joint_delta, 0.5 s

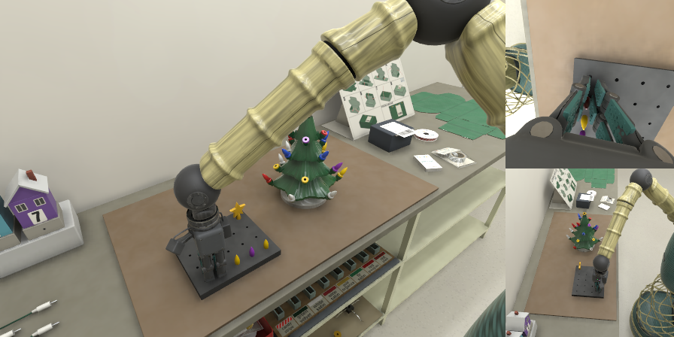R joints 136 -11 52 98 -36 -51 -14, 580 271 908, 0 -1 -100, 100 -8 0, 11. Torso joints 523. Base. Camera 126 377 1466, 76 -37 -54, -47 -88 -5

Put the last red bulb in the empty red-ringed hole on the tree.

R523538520513494479473489 B500500500
